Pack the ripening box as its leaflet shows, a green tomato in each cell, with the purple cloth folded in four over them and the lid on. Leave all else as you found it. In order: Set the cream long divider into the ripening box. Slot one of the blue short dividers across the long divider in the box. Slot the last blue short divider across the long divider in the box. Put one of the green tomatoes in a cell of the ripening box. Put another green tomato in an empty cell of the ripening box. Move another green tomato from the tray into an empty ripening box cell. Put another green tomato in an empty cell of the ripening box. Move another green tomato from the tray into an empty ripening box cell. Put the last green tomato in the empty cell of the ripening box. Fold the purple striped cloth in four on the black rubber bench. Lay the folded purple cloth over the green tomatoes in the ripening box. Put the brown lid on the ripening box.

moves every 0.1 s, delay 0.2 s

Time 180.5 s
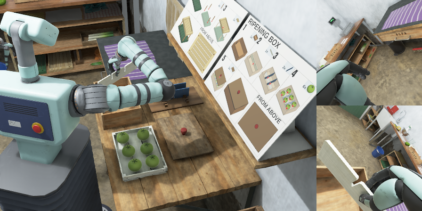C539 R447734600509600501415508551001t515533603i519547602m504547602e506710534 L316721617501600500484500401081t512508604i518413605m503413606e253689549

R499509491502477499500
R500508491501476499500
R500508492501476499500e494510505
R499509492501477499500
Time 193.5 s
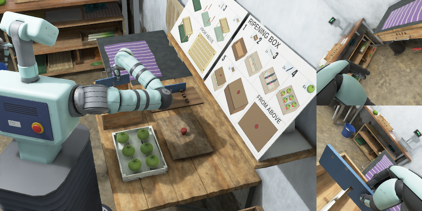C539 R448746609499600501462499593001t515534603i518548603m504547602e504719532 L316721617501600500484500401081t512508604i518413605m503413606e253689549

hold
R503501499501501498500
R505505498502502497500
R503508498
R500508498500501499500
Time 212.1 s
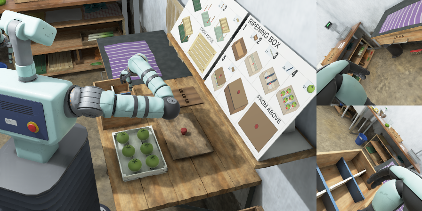C539 R461743589499600501447499585060t513503605i518575605m503575605e507712505 L322721625501600500475501403081t512508604i518413605m503413606e252689566

B509531439
B510533434
B512535429
B512537425
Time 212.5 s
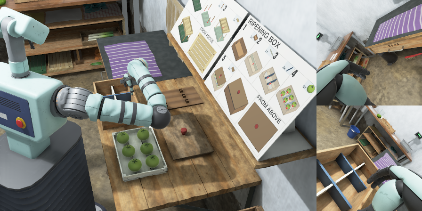C539 R465743581499600501462499593060t513503605i518575605m503575605e494712489 L333721640501600500459500409081t512508604i518413605m503413606e255689596

B512538423
B513539421
B513540419
B513541419
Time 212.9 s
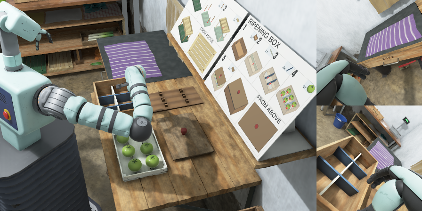C539 R467743569500600501485499599060t513503605i518575605m503575605e474712473 L353721657501600500439500421081t512508604i518413605m503413606e268689633

B513540420
B513539422
B512538424
B511536427
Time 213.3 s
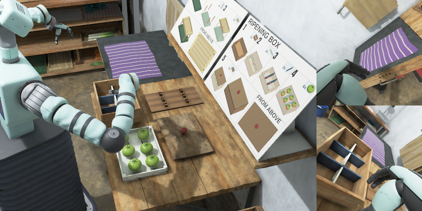C539 R466743556500600501510499600060t513503605i518575605m503575605e450712461 L378721670501600500421500438081t512508604i518413605m503413606e289689667

B511534432
B510532437
B509529443
B508525449
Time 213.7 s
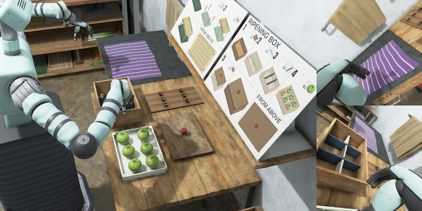C539 R463743545500600501531499595060t513503605i518575605m503575605e427712456 L402721676501600499410500457081t512508604i518413605m503413606e313689692

B506522456
B505518463
B504514471
B503510480
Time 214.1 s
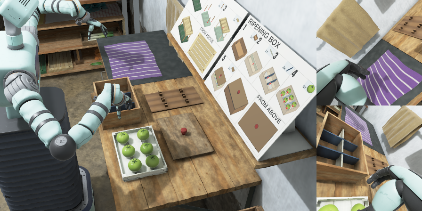C539 R460743538500600501545499589060t513503605i518575605m503575605e412712455 L419721677500600499404500471081t512508604i518413605m503413606e332689705

B502506488
hold
hold
hold
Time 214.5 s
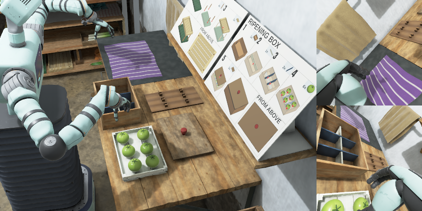C539 R459743536500600501550499587060t513503605i518575605m503575605e407712455 L425721676501600499403500476081t512508604i518413605m503413606e338689708

hold
hold
hold
R499506505
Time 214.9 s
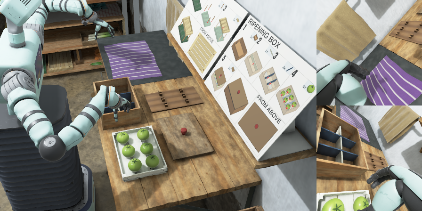C539 R459743535500600501550499587060t513503605i518575605m503575605e407712455 L425721676501600499403500476081t512508604i518413605m503413606e338689708

R498514509
R497524509500499500500
R497533507499499500500
R499532499
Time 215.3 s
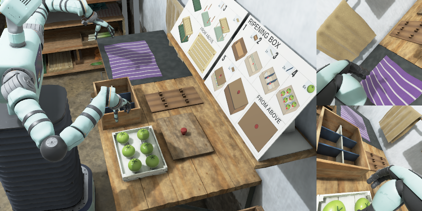C539 R459748538500600501550499587060t513503605i518575605m503575605e408717457 L425721676501600499403500476081t512508604i518413605m503413606e338689708

R500526491
R499517489
R499510491
hold
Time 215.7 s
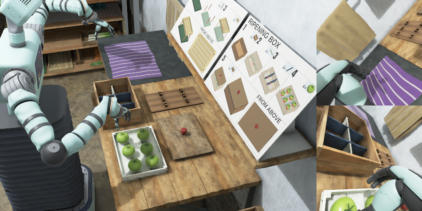C539 R458761537500600500549500587060t513503605i518575605m503575605e404723458 L425721676501600499403500476081t512508604i518413605m503413606e338689708

R499500499
hold
hold
R499508499t500498500i500503500m500503500
R500518498t500496500i500505500m500505500
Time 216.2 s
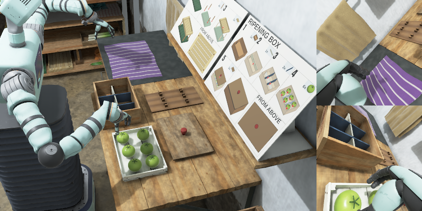C539 R458763536500600500549500587060t513503605i518575605m503575605e403723457 L425721676501600499403500476081t512508604i518413605m503413606e338689708

R500523498
R499525498e493518506
R499521498
R499514499
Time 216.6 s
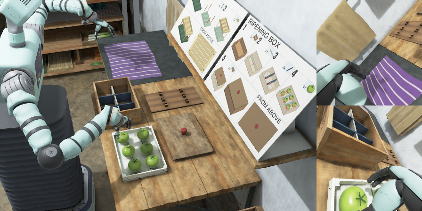C539 R459772535500600500549500587068t513499605i518580605m503580605e401729459 L425721676501600499403500476081t512508604i518413605m503413606e338689708

R499506500
hold
R499499499
hold
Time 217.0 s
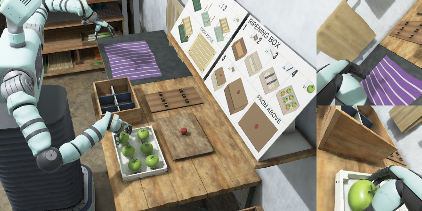C539 R458777535500600500549500587069t513499605i518580605m503580605e400732460 L425721676501600499403500476081t512508604i518413605m503413606e338689708

Rt500502500i500496500m500497500
Rt500504500i500494500m500495500
Rt500504500i500494500m500495500
Rt500504500i500494500m500495500
Rt500504500i500494500m500495500
Rt500504500i500494500m500495500
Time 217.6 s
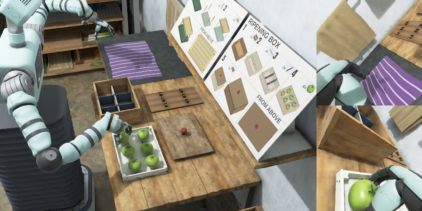C539 R458777535500600500549500587059t513502605i518574605m503575605e400732460 L425721676501600499403500476081t512508604i518413605m503413606e338689708

Rt500499500i500499500m500495500
Rm500495500
Rt500501500i499499500m501500500
Rt500506500i499496500
Rt500511500i499494500m500499500
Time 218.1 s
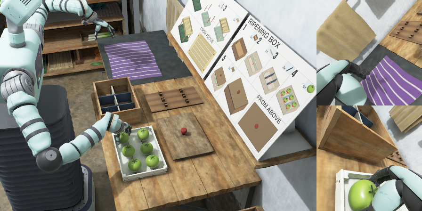C539 R458777535500600500549500587056t513502605i518571605m504570605e400732460 L425721676501600499403500476081t512508604i518413605m503413606e338689708

Rt500513500i500492500m500497500
Rm499496499
Ri500491500m500495499
hold
Rt501511500
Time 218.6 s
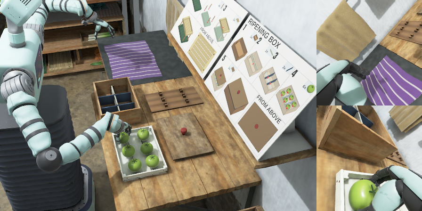C539 R458777535500600500549500587052t512505605i518570605m503569605e400732460 L425721676501600499403500476081t512508604i518413605m503413606e338689708

hold
R500497500
R500487500
R499475500
R499461500
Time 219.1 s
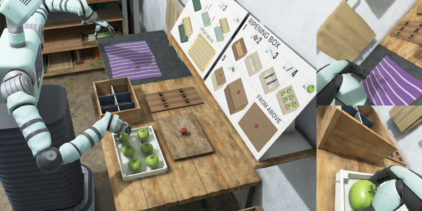C539 R459777535500600500549500587051t512505605i518569606m504568605e400731459 L425721676501600499403500476081t512508604i518413605m503413606e338689708

R499451501
R498450508500499500500
R497455519
R495470533500499500500
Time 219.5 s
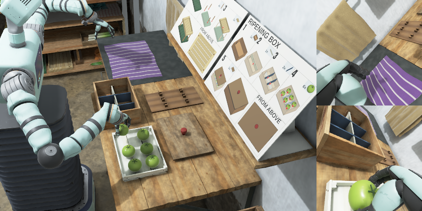C539 R459759535500600500549500587051t513505605i518569606m504568605e405720457 L425721676501600499403500476081t512508604i518413605m503413606e338689708

R494485545500498500500e529507529
R493494551
R493498552501499500500
R493500551501498500500
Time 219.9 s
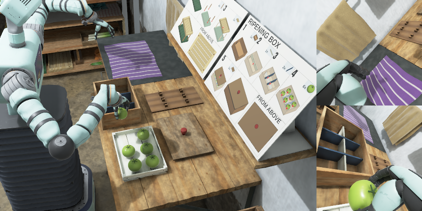C539 R457749552500600499547501588051t513505605i518569606m504568605e418720468 L425721676501600499403500476081t512508604i518413605m503413606e338689708

R493500551
R493500551
R493500551501498500500e516508547
R493500551e512508548
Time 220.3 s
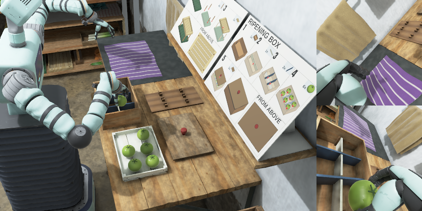C539 R454749575500600499545501589051t513505605i518569606m504568605e428723487 L425721676501600499403500476081t512508604i518413605m503413606e338689708

R493500550501499499500e510504548
R493500550501498499500e507502549
R493500550
R493499546501499500500
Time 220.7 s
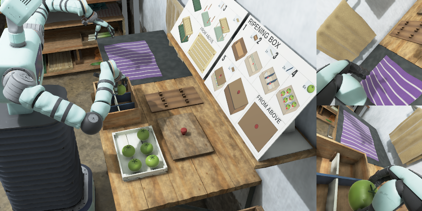C539 R452750598500600500543500590051t513505605i518569606m504568605e433725508 L425721676501600499403500476081t512508604i518413605m503413606e338689708

R494499540
R496499529501499499500
R497500517
R499499507t502511500i500493499m499497500
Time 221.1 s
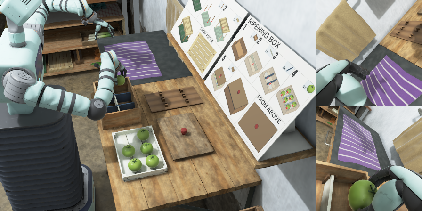C539 R449750617500600499542501591051t513505605i518569606m504568605e434723525 L425721676501600499403500476081t512508604i518413605m503413606e338689708

hold
hold
hold
hold
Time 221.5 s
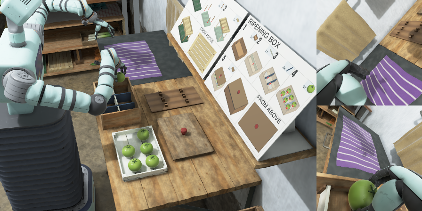C539 R449750621500600500541500591051t514505605i518569605m503568605e433723527 L425721676501600499403500476081t512508604i518413605m503413606e338689708

hold
R499498498
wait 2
Rt500511500m501498500
hold
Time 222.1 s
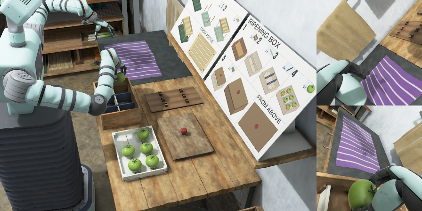C539 R449750621500600500541500591051t514505605i518569605m503568605e433723527 L425721676501600499403500476081t512508604i518413605m503413606e338689708

hold
R500509499
R501522499500500501500
R501531499
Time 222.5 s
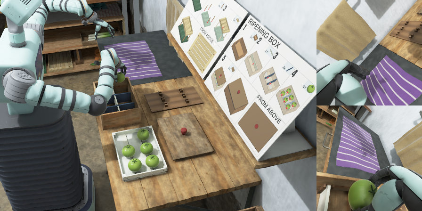C539 R449752621500600500541500591051t513506605i518569605m504568606e433724527 L425721676501600499403500476081t512508604i518413605m503413606e338689708

R500538498
R499538499
R498533499
R499524498
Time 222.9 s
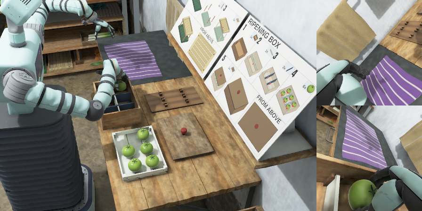C539 R449769621499600500541500591051t513506605i518569605m504568606e429732527 L425721676501600499403500476081t512508604i518413605m503413606e338689708

R499515499
R499507499
hold
hold
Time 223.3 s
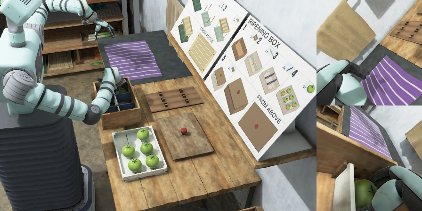C539 R449777621499600500541500591051t513506605i518569605m504568606e426736527 L425721676501600499403500476081t512508604i518413605m503413606e338689708

hold
R499497499t500505500i500496500m500499500
R499496499t500501500i500499500m500499500
Rt500499500i500501500m500501500
Rt500499500i500502500m500502500
Rt500498500i500502500m500503500
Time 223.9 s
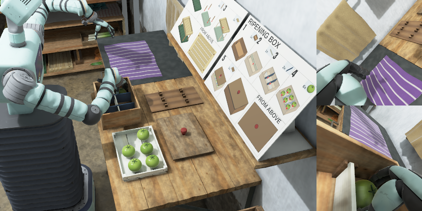C539 R449776621499600500541500591053t513504605i518570605m504569606e426736526 L425721676501600499403500476081t512508604i518413605m503413606e338689708

Rt500498500i500502500m500503500
Ri500502500
Ri500501500
Rt500501500
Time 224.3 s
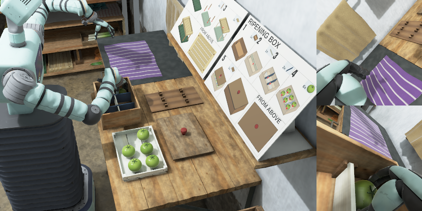C539 R449776620499600500541500591057t513502605i518573605m504572606e426736526 L425721676501600499403500476081t512508604i518413605m503413606e338689708

R499497499t500503500m500501500
R499487499
R499474499
R499460499
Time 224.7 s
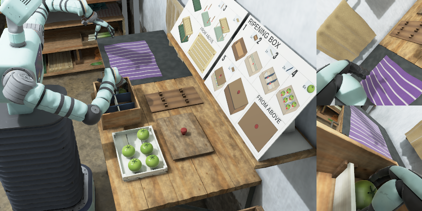C539 R449776620499600500541500591057t513503605i518573605m504573606e427735526 L425721676501600499403500476081t512508604i518413605m503413606e338689708

R500450498i500502500m500502500
R503451490t500499500m500503500
R507457480500501500500
R513474466i499501500
